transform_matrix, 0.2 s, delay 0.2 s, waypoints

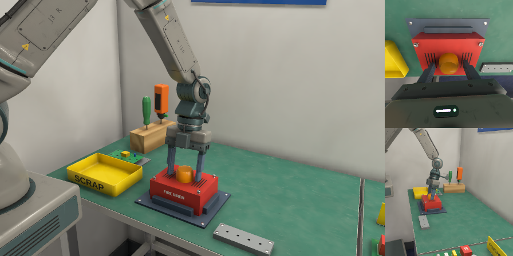R 396 -272 84, -21 0 -98, -2 -100 0, 70. Base. Camera -272 -551 486, 87 34 -35, 38 -93 4
matrix: 0.978 -0.024 -0.206 0.396 -0.024 -1.000 0.004 -0.272 -0.206 0.001 -0.978 0.084; gripper: 0.070
base: 0.000 0.000 0.000

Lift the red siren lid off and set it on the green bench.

matrix: 0.980 -0.029 -0.199 0.396 -0.029 -1.000 0.001 -0.272 -0.199 0.005 -0.980 0.085; gripper: 0.030
